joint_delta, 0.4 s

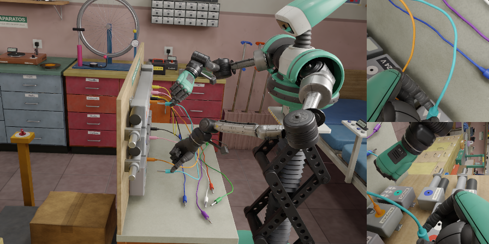R joints 67 21 -63 99 54 -61 -38, 526 83 1137, 66 1 -75, -6 100 -5, 3, tips 15 35 124, 16 60 125, 7 45 64, -10 43 57, -21 42 52. L joints 49 62 -70 106 45 -46 -54, 515 265 933, 64 44 -63, -10 86 49, 2, tips 15 -35 124, 16 -59 126, 7 -45 63, -10 -43 56, -22 -42 51. Torso joints 376. Base. Camera 561 1454 1590, -6 -93 -36, -100 4 6

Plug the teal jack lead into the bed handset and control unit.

R483515512468564552409497t501508498i501493498m500500500r499500499l500500499 L529465491426585516378498t500491498i501509498m500500500r500500500l501500500 B500500500
